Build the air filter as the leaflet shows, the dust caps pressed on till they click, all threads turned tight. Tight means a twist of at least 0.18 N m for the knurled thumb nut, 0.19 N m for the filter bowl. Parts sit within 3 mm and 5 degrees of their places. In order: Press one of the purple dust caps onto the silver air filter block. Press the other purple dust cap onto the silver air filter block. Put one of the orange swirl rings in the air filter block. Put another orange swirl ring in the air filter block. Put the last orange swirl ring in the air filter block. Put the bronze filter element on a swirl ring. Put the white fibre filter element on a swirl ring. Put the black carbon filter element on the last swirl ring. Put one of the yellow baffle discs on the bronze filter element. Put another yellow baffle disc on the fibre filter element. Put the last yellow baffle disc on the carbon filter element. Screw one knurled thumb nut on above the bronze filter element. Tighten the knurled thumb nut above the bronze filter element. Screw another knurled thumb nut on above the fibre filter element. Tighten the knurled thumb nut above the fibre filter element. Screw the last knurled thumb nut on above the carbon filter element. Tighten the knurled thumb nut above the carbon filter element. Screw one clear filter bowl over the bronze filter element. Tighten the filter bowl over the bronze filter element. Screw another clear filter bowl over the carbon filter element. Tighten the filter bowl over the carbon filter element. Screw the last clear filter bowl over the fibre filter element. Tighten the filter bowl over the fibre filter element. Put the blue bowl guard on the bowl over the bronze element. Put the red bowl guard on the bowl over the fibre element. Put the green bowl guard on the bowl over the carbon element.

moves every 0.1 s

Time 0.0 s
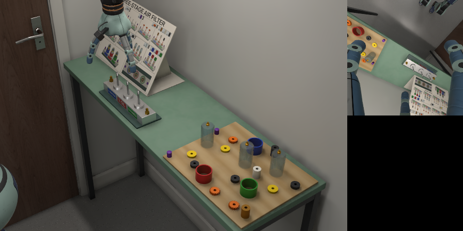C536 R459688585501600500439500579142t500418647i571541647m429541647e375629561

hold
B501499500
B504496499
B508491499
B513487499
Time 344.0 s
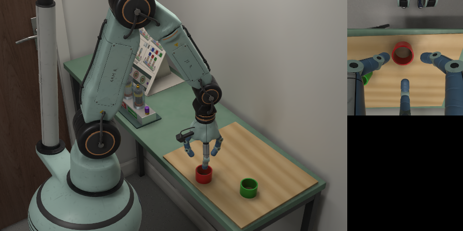C536 R524764555500600500493500600062t500461647i534520646m466520646e477629544

R502515498
hold
R500501500
hold
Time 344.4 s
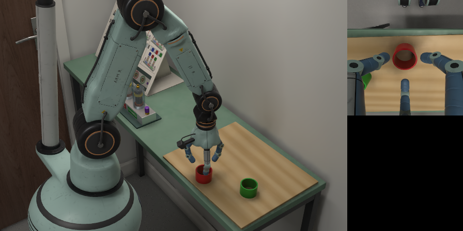C536 R525767555501600500493500600062t500461647i534520646m466520646e481631545

hold
R500504500
R500509500
R500514500
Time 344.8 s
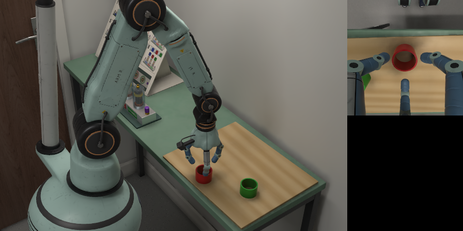C536 R525769555500600500493500600062t500461647i534520646m466520646e482631545

R500518499
R500516499
R500511500
hold
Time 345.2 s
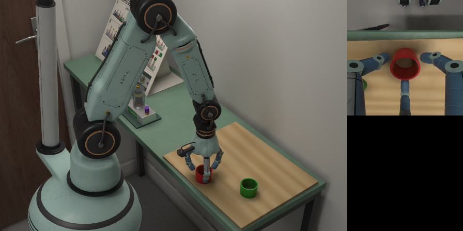C536 R525775555500600500493500600062t500461647i534520646m466520646e489634547

hold
R500500500
hold
Rt500505500i496498500m504498500
hold
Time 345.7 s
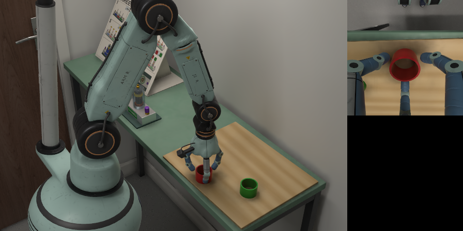C536 R525776555501600500493500600061t500462647i533519646m466519646e489635547

Rt500505500i496498500
Rt500505500i496498500m504498500
Rt500505500i497498500m504498500
Rt500502500i497497500
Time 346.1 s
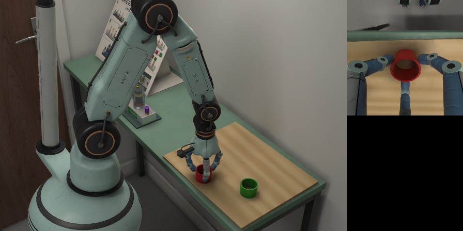C536 R525776555501600500493500600051t500468647i529517647m471517646e489635547

Rt500503499i497497499m503498499
Rt500507497i491495497m508495497
Rt500511496i486492495m513492495
Rt500511496
R500499500
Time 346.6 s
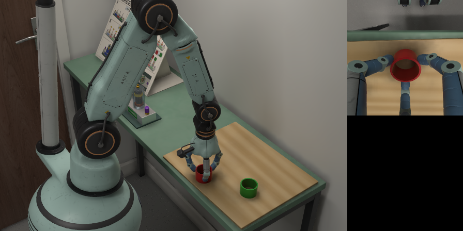C536 R525776555501600500493500600048t500469646i528517646m472517646e489635547

R500493500t500510497
R500484501
R498471503
R496459506
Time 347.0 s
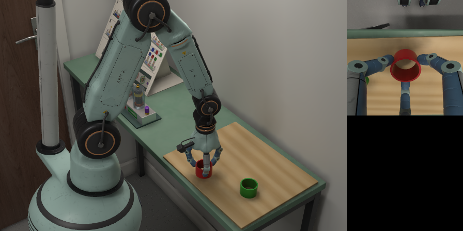C536 R525769555501600500493500600048t500469646i528517646m472517646e482631545

R491453514
R486454522
R482460529
R478466535
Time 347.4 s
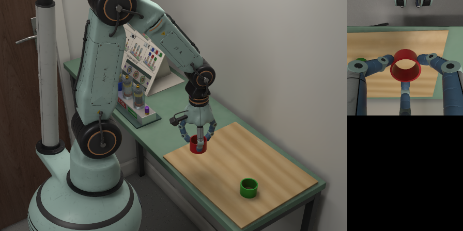C536 R519750564501600500493500600048t500469646i528517646m472517646e462625540

R475474540
R473480543
R472486546
R471490546
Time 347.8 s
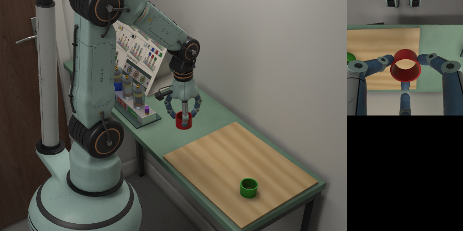C536 R507740582501600500493500600048t500469646i528517646m472517646e456624537

R471494547
R471497547
R470499547500500501500
R470500547
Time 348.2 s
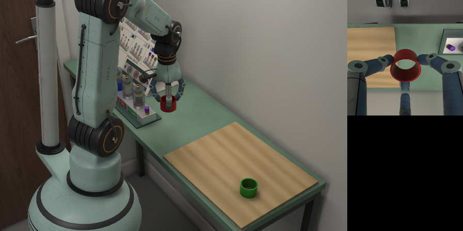C536 R494738602501600499493501600048t500469646i528517646m472517646e459625541

R470501548
R469501549
R470501548
R470501548
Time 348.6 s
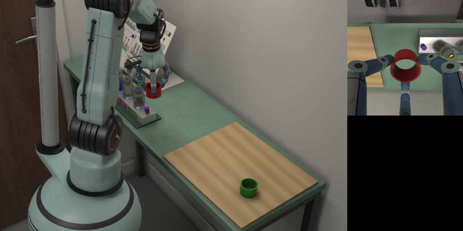C536 R483738620501600499493501600048t500469646i528517646m472517646e462627553

R469502548
R470502548
R469501548
R470501547
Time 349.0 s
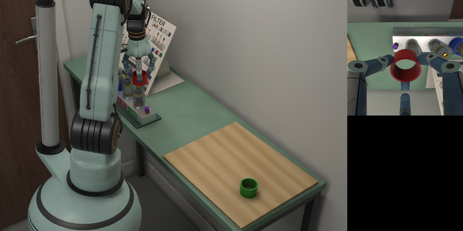C536 R468738643501600499493501600048t500469646i528517646m472517646e461632569

R471502546
R474504541
R480509530
R488514518
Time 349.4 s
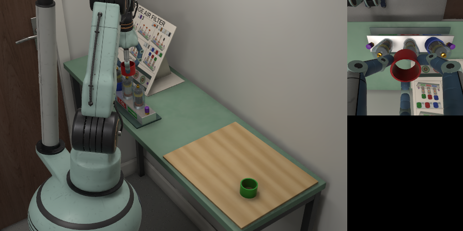C536 R457740660500600499493501600048t500469646i528517646m472517646e457639582

R495517508
R499516502
R500510500
hold
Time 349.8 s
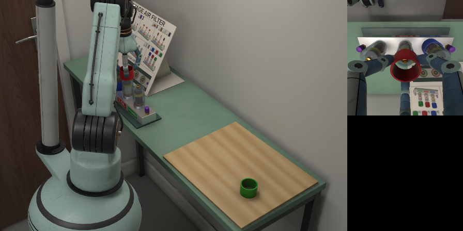C536 R456745662500600500493500600048t500469646i528517646m472517646e457642586

hold
hold
R500503499
R500506498i486493495m512491496
R500507499
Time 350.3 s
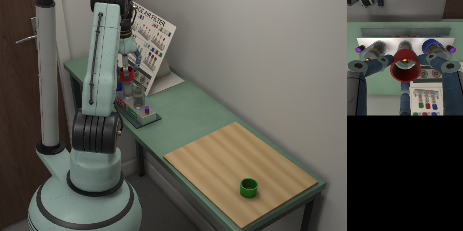C536 R456747662500600500493500600048t500469646i528517646m472517646e457642586

R500506500
hold
R500501500
hold
Ri488492495m514493495
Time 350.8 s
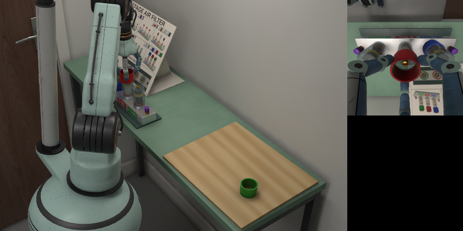C536 R456749662500600500493500600048t500469646i527517646m471516646e457642587

hold
R500503500
R500508500
R500516500
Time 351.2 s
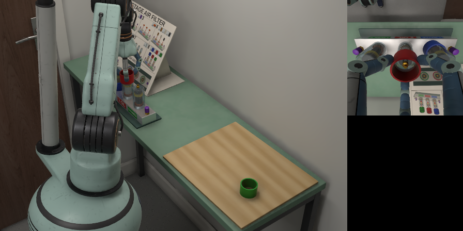C536 R456750662500600500493500600048t500469646i527517646m471516646e457643588

R500521500
R500524500
R500525500
R500524500
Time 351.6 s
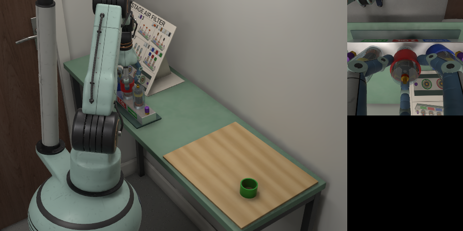C536 R456760662500600500493500600048t500469646i527517646m471516646e458646592

R500521500
R500516500
R500510500
hold
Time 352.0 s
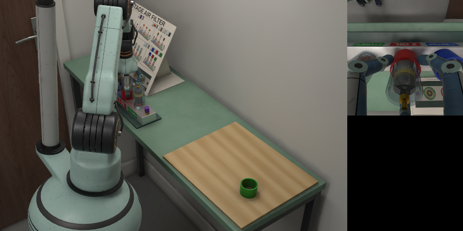C536 R456768662500600500493500600048t500469646i527517646m471516646e458649595

hold
hold
R500501500
Rt500506499i493495498m507496498
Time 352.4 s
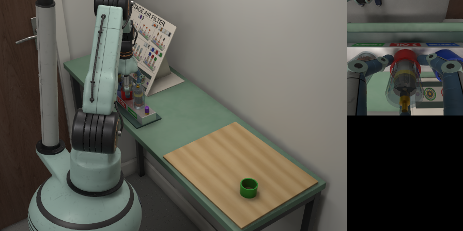C536 R456768662500600500493500600048t500469646i527517646m472516646e458650595

Rt500501500i499500500m501500500
R500500500t500498500i502501500m498501500
Rt500496500i503502500m497502500
Rt500496500i503502500m496502500
hold
Rt500497500i502501500m499501500
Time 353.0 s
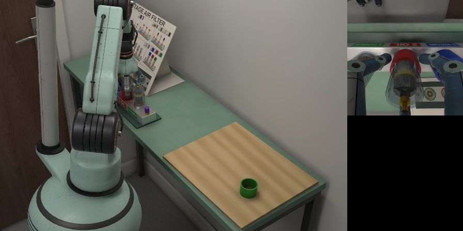C536 R456768662500600500493500600058t500464647i531519646m467519646e458650595

Ri502501500m499501500
Rt500498500
Ri502500501m499500501
R500496500
R500490500
R500479500
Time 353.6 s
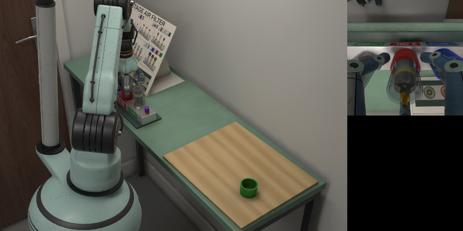C536 R456766662500600500493500600062t500461647i534520647m466519647e458649594

R501465499
R504456495
R510455488500499500500
R518460478
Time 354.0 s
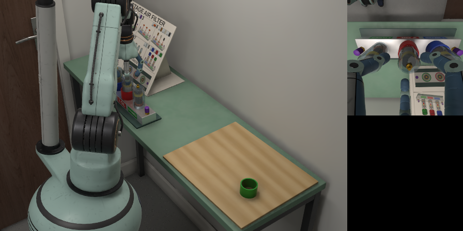C536 R458749660500600501493499600062t500461647i534519647m466519647e458641585

R526470468
R532480462
R534490459
R535495458
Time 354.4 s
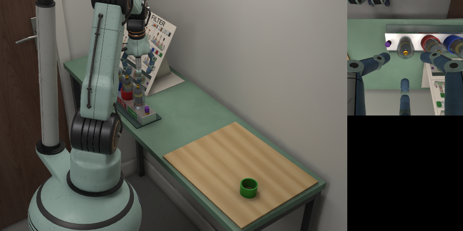C536 R471739644500600501492499600062t500461647i534519647m466519647e462632569

R534498458
R535500457
R535501458499499500500
R536500458
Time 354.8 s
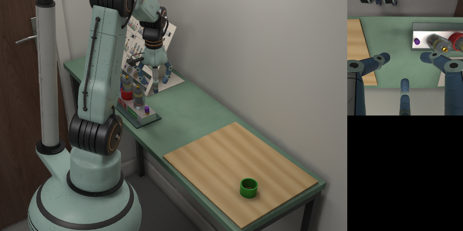C536 R486739625499600501492499600062t500461647i534519647m466519647e464628556

R535500458
R535500457
R535500457
R536500457
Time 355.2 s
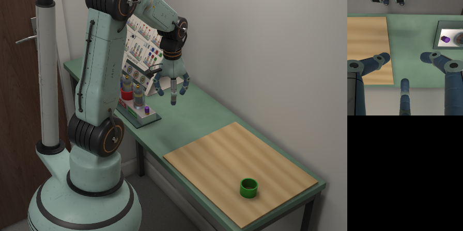C536 R501739607499600501491499600062t500461647i534519647m466519647e463626547

R536501458
R535501458
R535500459499499499500
R536500457
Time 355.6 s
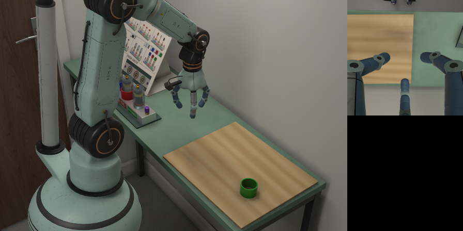C536 R515739591499600501491499600062t500461647i534519647m466519647e463625543

R535501458
R536502458
R536503458
R536505458500500500500
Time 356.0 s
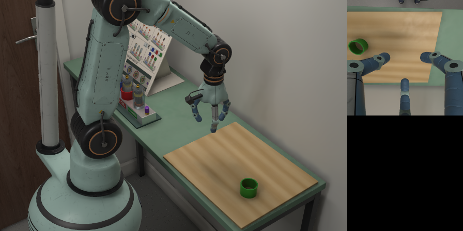C536 R530739572500600501490499600062t500461647i534519647m466519647e467626542

R535508459
R535512459499499499500
R534517460
R533523462
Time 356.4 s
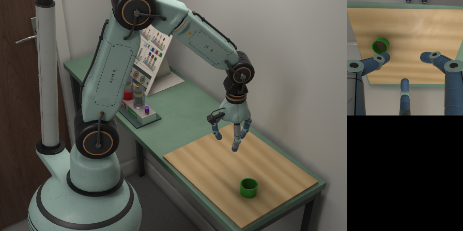C536 R545743554499600501489499599062t500461647i534519647m466519647e479629541

R530530466
R525536471
R518542479
R511539488
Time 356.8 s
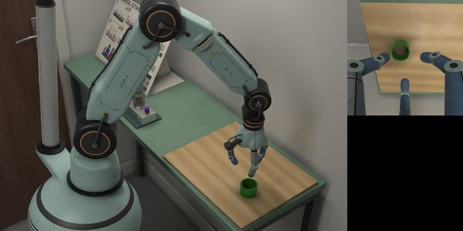C536 R558759539499600501489499599062t500461647i534519647m466519647e495637539

R505529495
R502517498
hold
R500502500
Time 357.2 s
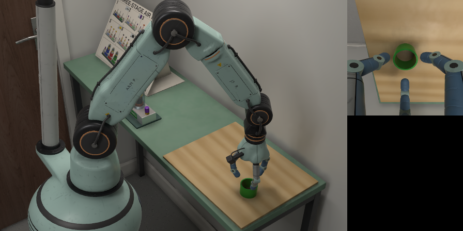C536 R559767538500600500489500599062t500461647i534519647m466519647e501641539

hold
hold
R500504500
R499508501
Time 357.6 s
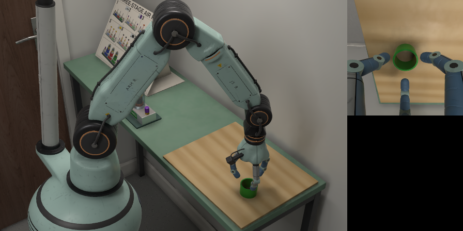C536 R559769538500600500489500599062t500461647i534519647m466519647e501641539

R499514501
R500518500
R500517500
R500511500
